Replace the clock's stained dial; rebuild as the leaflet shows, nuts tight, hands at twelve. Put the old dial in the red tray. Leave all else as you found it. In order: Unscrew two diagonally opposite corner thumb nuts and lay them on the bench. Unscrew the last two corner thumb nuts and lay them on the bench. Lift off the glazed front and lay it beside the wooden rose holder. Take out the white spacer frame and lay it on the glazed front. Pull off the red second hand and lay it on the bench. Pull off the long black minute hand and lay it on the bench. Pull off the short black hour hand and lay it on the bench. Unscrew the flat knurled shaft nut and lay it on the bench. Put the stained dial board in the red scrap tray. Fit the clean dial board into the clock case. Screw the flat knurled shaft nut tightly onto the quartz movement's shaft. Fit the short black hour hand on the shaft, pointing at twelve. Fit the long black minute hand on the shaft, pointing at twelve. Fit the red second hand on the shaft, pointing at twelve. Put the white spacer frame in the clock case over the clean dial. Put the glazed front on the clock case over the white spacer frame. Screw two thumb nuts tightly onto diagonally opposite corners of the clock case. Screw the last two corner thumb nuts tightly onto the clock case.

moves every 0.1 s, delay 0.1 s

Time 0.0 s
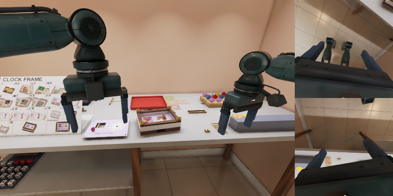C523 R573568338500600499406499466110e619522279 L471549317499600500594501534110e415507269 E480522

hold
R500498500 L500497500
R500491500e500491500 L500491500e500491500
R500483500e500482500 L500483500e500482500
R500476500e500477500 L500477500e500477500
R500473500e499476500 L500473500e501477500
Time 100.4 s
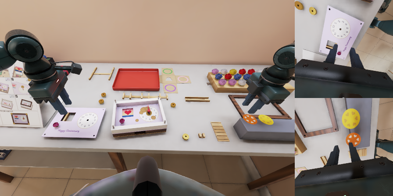C545 R593595330501600501503501400029e629535263 L430585321500600500512500401036e375541270 E500544

R444501493500498500500e487492525
R444500493
R444499492500498501500
R443500492
R444501493500498500500e472492534
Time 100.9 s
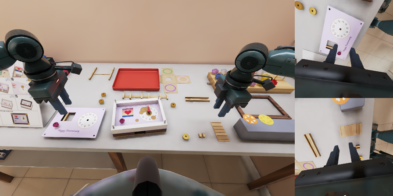C545 R563595325500600500506500400029e621532277 L430585321500600500512500401036e375541270 E500544

R444500493500498500500
R444499493500498501500
R444500492
R444500492500498500500
R444500492500498500500e454495528
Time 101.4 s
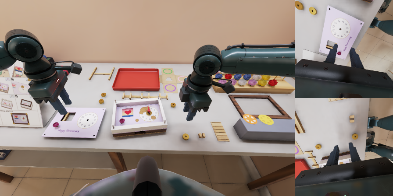C545 R530595320500600500509500400029e599529298 L430585321500600500512500401036e375541270 E500544

R444500493500498501500e453495524
R445500493e453497520
R447502493500498501500
R458507494
R471511496500499500500
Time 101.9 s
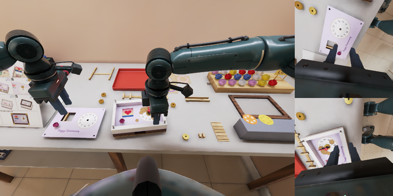C545 R501596315500600500513500401029e574529308 L430585321500600500512500401036e375541270 E500544

R485508499
hold
hold
hold
hold
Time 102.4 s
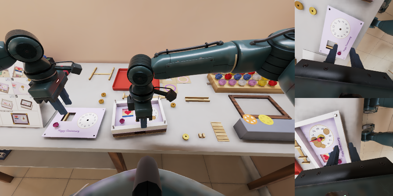C545 R496598315500600500513500401029e570530309 L430585321500600500512500401036e375541270 E500544

R501511500
R501521500
R500522500
R500515500
R500508500
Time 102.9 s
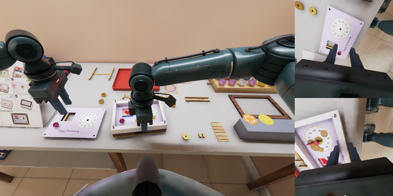C545 R496605315500600500513500401029e569534310 L430585321500600500512500401036e375541270 E500544

hold
hold
R500500499500500500471
hold
hold
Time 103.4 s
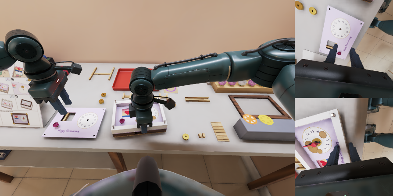C545 R496607315500600500513500401024e569535310 L430585321500600500512500401036e375541270 E500544

hold
hold
hold
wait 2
R500494500e501492499
R500487500e501490499 Le500497500
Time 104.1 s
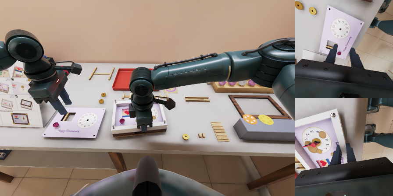C545 R496607315500600500513500401015e569535310 L430585321500600500512500401036e375541270 E500544

R500484500e501491499
R500485500
R500486500
R500485500
R500485500
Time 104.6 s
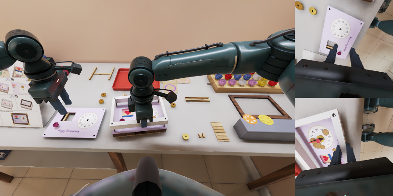C545 R496598315500600500513500401015e570529309 L430585321500600500512500401036e375540270 E500544

R500486500
R500491500
hold
hold
hold
R508492502
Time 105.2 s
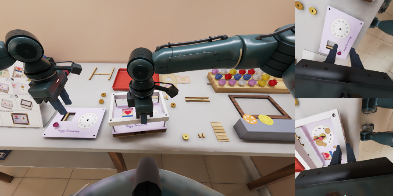C545 R496594315500600500513500401015e570528309 L430585321500600500512500401036e375540270 E500544

R519485503
R535488506500501500500
R547496507500502500500e543497486
R553500508500502500500e549498481
R555500508e547501478
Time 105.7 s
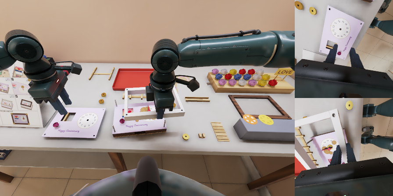C545 R512590317500600500511500401015e583526305 L430585321500600500512500401036e375540269 E500544

R555500509500502499500e544504476
R555500509e542505473
R555500509500502500500e539506471
R555500508500502500500e536505469
R555500508e531504469
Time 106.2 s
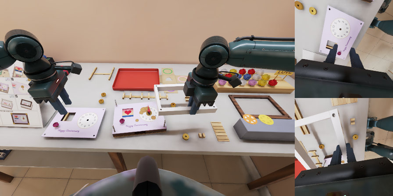C545 R545590323500600500508500400015e611528288 L430585321500600500512500401036e375540270 E500544

R555500509500502499500
R555500509
R555500508500502499500
R555500509
R554500509500502500500
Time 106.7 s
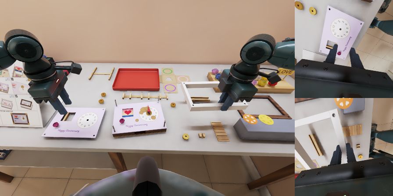C545 R574590328500600500505500400015e624532272 L430585321500600500512500401036e375540270 E500544

R554500508500502500500e512502477
R555499508501502500500
R555499509501502499500
R555500509500502499500
R554500509
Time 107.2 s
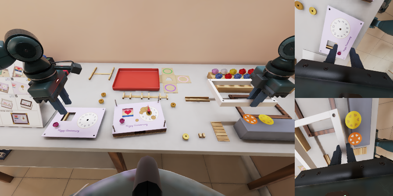C545 R601590333500600500502500400015e629534263 L430585321500600500512500401036e375540270 E500544

R554500508500502500500
R554500509
R553503509501502499500e499499503
R542517507e498499506
R528531505e498504507
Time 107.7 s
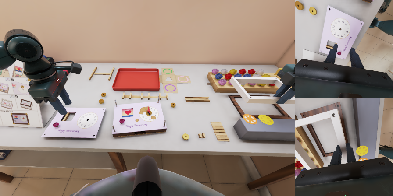C545 R629591338500600500498500400015e630535262 L430585321500600500512500401036e375540270 E500544

R513536503e499509505
R504532501
R500519500
R499507500
hold
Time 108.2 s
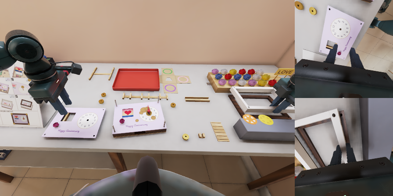C545 R634606339501600500498500400015e629539264 L430585321500600500512500401036e375540270 E500544

hold
R499505496
R499510492
R500511492
R500509496
R500507499
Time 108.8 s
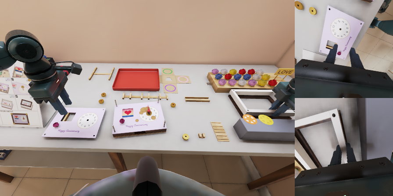C545 R634610336501600500498500400015e630540262 L430585321500600500512500401036e375540270 E500544

R500505500
hold
R500501500500500500513
hold
hold
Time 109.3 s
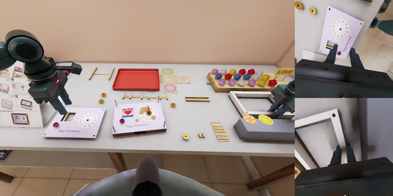C545 R634612336501600500498500400020e630540262 L430585321500600500512500401036e375540270 E500544

hold
hold
hold
R500486500 L514501503501500496500
R498471500 L529502505501500491505
R490461500500503500500 L541502507501500487500
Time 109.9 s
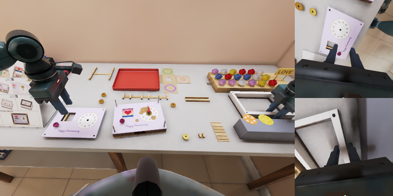C545 R634608336501600500498500400028e630539261 L434586322504600500512500401038e376541272 E500544

R479461500500507500500 L549502509502500484504
R463474500500511500500 L554502510503500483500
R450490500499515500500e498495504 L555502511503500482504
R444499501499517501500e496494509 L556502511502500481500
R443500501500518501500 L555502511502500481500e514511516
